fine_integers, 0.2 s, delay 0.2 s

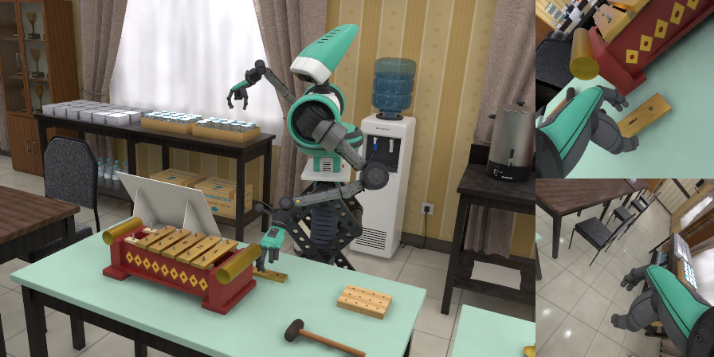R 449 -346 464, 1 1 -100, 98 -19 1, 54, tips 15 12 125, 24 81 125, 7 81 126, -10 40 66, -21 39 59. L 139 432 44, 0 0 -100, -31 -95 0, 59, tips 15 -10 124, 24 -84 126, 6 -84 126, -10 -40 66, -21 -39 59. Base. Camera -136 1982 867, 17 -94 -30, -98 -19 4
44945,-34629,46397,24248,19967,157,5364,1479,1240,12454,2361,8101,12545,652,8106,12566,-969,4034,6595,-2105,3946,5935,13872,43164,4439,31009,-4878,-15,5868,1488,-1007,12435,2407,-8381,12565,616,-8368,12556,-969,-4018,6588,-2116,-3878,5925,0,0,0

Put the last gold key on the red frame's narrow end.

44927,-34631,46407,24249,19966,156,5327,1476,1262,12454,2335,8137,12543,652,8159,12566,-975,4024,6540,-2080,3950,5942,14123,43453,3678,31128,-3865,-79,5895,1471,-990,12433,2405,-8402,12565,613,-8388,12559,-975,-4023,6520,-2057,-3907,5880,1,3,0
